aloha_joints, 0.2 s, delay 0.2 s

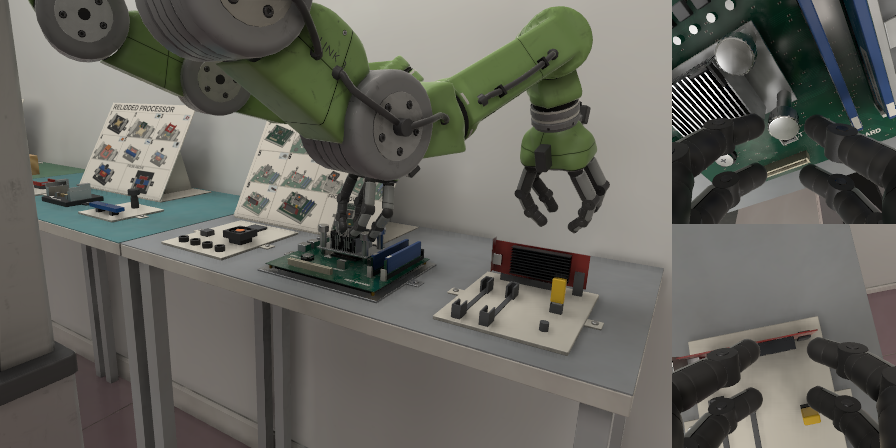R joints 18 -12 54 71 150 106 -131, 569 -337 1020, 42 -7 -90, -17 -99 0, 30, tips 18 -23 147, 18 23 147, -18 23 147, -18 -23 147. L joints -28 25 29 42 122 144 -149, 498 -24 960, -22 13 -97, -50 -87 0, 25, tips 19 20 146, 18 -20 146, -18 -19 146, -18 19 146. Torso joints 843. Base. Camera -232 -488 1192, 79 56 -25, 58 -82 1
[-0.491, 0.428, 0.515, 0.740, 2.133, 2.521, -2.602, 0.20, 0.019, 0.020, 0.146, 0.018, -0.020, 0.146, -0.018, -0.019, 0.146, -0.018, 0.019, 0.146, 0.306, -0.214, 0.950, 1.234, 2.611, 1.855, -2.284, 0.23, 0.018, -0.023, 0.147, 0.018, 0.023, 0.147, -0.018, 0.023, 0.147, -0.018, -0.023, 0.147, 0.843, 0.000, 0.000, 0.000]

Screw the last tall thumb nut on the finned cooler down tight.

[-0.453, 0.428, 0.443, 0.863, 2.207, 2.565, -2.185, 0.20, 0.019, 0.020, 0.146, 0.018, -0.022, 0.146, -0.018, -0.019, 0.147, -0.018, 0.019, 0.146, 0.306, -0.215, 0.950, 1.234, 2.611, 1.855, -2.284, 0.24, 0.018, -0.023, 0.146, 0.018, 0.024, 0.147, -0.018, 0.024, 0.147, -0.018, -0.024, 0.147, 0.843, 0.000, 0.000, 0.000]
